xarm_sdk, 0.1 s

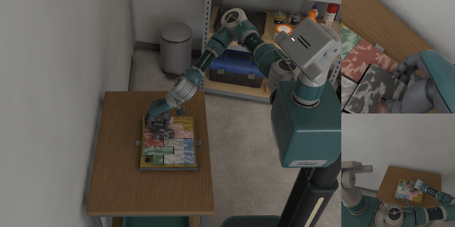R 487 -268 44, 0 0 -100, 100 0 0, 34, tips 15 22 124, 24 71 125, 6 71 125, -10 43 56, -22 41 51. Base. Camera 438 767 1241, 0 -68 -74, -100 1 -1
arm.set_servo_cartesian([486.6, -267.8, 44.0, 179.8, 0.0, 90.0])
arm.set_gripper_position(301)
arm.move_thumb(15.4, 21.9, 124.0)
arm.move_index(23.6, 70.8, 125.3)
arm.move_middle(6.3, 71.2, 125.1)
arm.move_ring(-9.8, 42.6, 56.0)
arm.move_little(-21.6, 41.4, 51.0)
base.move(0.0, 0.0, 0.0)

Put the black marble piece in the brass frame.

arm.set_servo_cartesian([485.9, -267.6, 42.5, 179.9, 0.1, 90.0])
arm.set_gripper_position(312)
arm.move_thumb(15.5, 20.8, 124.0)
arm.move_index(23.6, 71.8, 125.3)
arm.move_middle(6.5, 72.0, 124.8)
arm.move_ring(-9.8, 42.3, 56.0)
arm.move_little(-20.9, 40.6, 51.6)
base.move(0.0, 0.1, 0.0)
